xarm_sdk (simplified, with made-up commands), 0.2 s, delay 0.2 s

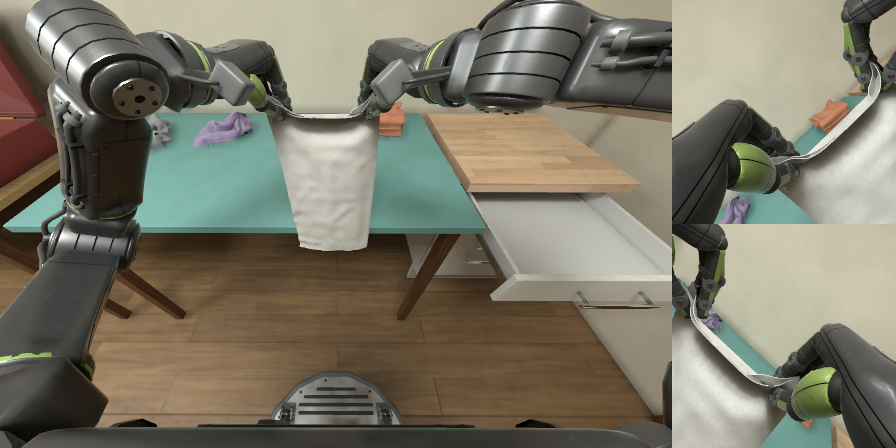R 495 -51 1103, 52 25 -81, 74 34 58, 0, tips 16 38 125, 21 50 126, 4 49 126, -13 47 121, -28 90 109. L 496 92 1102, 52 -25 -82, -74 33 -58, 0, tips 15 -38 125, 23 -51 126, 4 -50 127, -12 -47 122, -28 -90 109. Base. Head 0 48. Camera 101 0 1250, 67 0 -74, 0 -100 0
right.set_servo_cartesian([494.8, -51.0, 1103.1, 144.6, -0.2, 115.0])
right.set_gripper_position(0)
right.move_thumb(15.6, 37.6, 124.7)
right.move_index(21.5, 50.3, 125.7)
right.move_middle(4.4, 49.1, 126.4)
right.move_ring(-12.5, 46.6, 121.4)
right.move_little(-28.0, 90.3, 108.9)
left.set_servo_cartesian([495.9, 92.1, 1101.5, -144.6, -0.5, -114.6])
left.set_gripper_position(0)
left.move_thumb(15.4, -38.2, 125.4)
left.move_index(23.0, -50.6, 125.8)
left.move_middle(4.1, -49.8, 126.8)
left.move_ring(-12.3, -46.6, 122.0)
left.move_little(-28.0, -90.3, 108.9)
base.move(0.0, 0.0, 0.0)
head.move(0.1, 47.9)

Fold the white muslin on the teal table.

right.set_servo_cartesian([535.8, -49.9, 1102.5, 144.4, -0.1, 115.0])
right.move_thumb(17.1, 56.8, 117.6)
right.move_index(19.8, 37.7, 120.5)
right.move_middle(4.8, 41.7, 122.5)
right.move_ring(-12.6, 47.4, 121.2)
right.move_little(-27.5, 90.4, 109.0)
left.set_servo_cartesian([537.7, 93.7, 1101.0, -144.5, -0.4, -114.6])
left.set_gripper_position(3)
left.move_thumb(16.5, -60.0, 117.3)
left.move_index(20.1, -38.0, 120.5)
left.move_middle(4.8, -42.1, 122.5)
left.move_ring(-12.3, -47.4, 122.0)
left.move_little(-27.4, -90.2, 108.9)
base.move(0.0, 0.1, 0.0)
